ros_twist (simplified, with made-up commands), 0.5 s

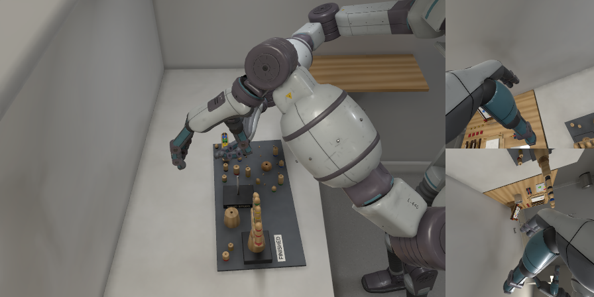R 776 -68 389, 82 39 41, -5 78 -62, 119, tips 21 -14 152, 30 130 154, 6 130 155. L 804 204 570, 0 0 -100, -100 0 0, 119, tips 22 14 152, 30 -130 154, 6 -130 154. Base. Camera 841 861 1215, -6 -72 -69, -99 14 -5

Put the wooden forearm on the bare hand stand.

right_twist: {linear: {x: 0.063, y: 0.007, z: -0.188}, angular: {x: 0.66, y: 1.31, z: -0.56}}
right_gripper: {position: 0.119}
right_thumb: {thumb_x: 0.000, thumb_y: 0.000, thumb_z: 0.000}
right_index: {index_x: 0.000, index_y: 0.000, index_z: 0.000}
right_middle: {middle_x: 0.000, middle_y: 0.000, middle_z: 0.000}
left_twist: {linear: {x: 0.000, y: 0.000, z: 0.000}, angular: {x: 0.00, y: 0.00, z: 0.00}}
left_gripper: {position: 0.119}
left_thumb: {thumb_x: 0.000, thumb_y: 0.000, thumb_z: 0.000}
left_index: {index_x: 0.000, index_y: 0.000, index_z: 0.000}
left_middle: {middle_x: 0.000, middle_y: 0.000, middle_z: 0.000}
cmd_vel: {linear: {x: 0.000, y: 0.000}, angular: {z: 0.000}}
